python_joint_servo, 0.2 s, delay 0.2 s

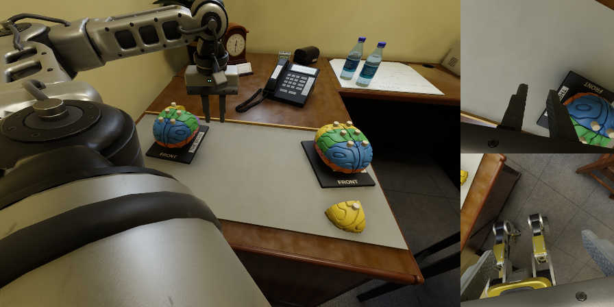R joints 136 48 -98 121 -50 98 -107, 299 -165 1103, 0 0 -100, 0 -100 0, 110. L joints 82 98 -74 120 -85 97 -103, 299 428 948, 0 0 -100, -82 58 0, 26. Torso joints 357. Base. Head 54 45. Camera 87 66 1233, 41 58 -71, 81 -58 0
right.servo_j([2.371, 0.841, -1.711, 2.103, -0.881, 1.702, -1.872])
right.gripper.move(0.110)
left.servo_j([1.435, 1.712, -1.283, 2.103, -1.480, 1.693, -1.789])
left.gripper.move(0.026)
torso.move(0.357)
base.move(0.000, 0.000, 0.000)
head.move(0.948, 0.784)

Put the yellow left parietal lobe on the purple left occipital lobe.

right.servo_j([2.370, 0.842, -1.710, 2.103, -0.881, 1.702, -1.872])
left.servo_j([1.422, 1.337, -1.235, 2.120, -1.497, 1.746, -1.511])
